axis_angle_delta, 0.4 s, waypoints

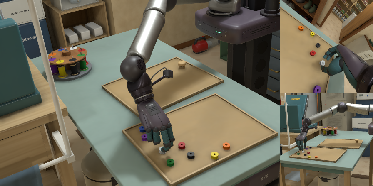R 641 413 821, 0 0 -100, 3 100 0, 29, tips 15 25 125, 24 69 125, 6 69 125, -10 40 66, -21 39 60. Base. Camera 1058 1156 1501, -38 -77 -51, -87 49 -10

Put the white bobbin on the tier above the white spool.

position: 0.0 0.0 -1.8; gripper: 1.7; thumb: 0.0 0.6 0.0; index: 0.0 -0.6 0.1; middle: 0.0 -0.5 0.0; ring: 0.0 0.0 -0.1; little: 0.0 0.0 0.0
base: 0.0 0.0 0.0
